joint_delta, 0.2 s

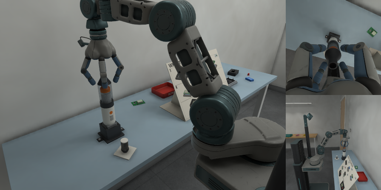R joints -62 44 25 67 0 89 132, 543 284 1032, 0 0 -100, -40 -92 0, 66, tips 0 -43 157, 42 0 157, 0 42 157, -42 0 157. Torso joints 529. Camera -111 568 1322, 72 -52 -46, -59 -80 -3

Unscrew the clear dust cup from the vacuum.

R477530503569500426493499t500501500i500500500m500500500r500500500
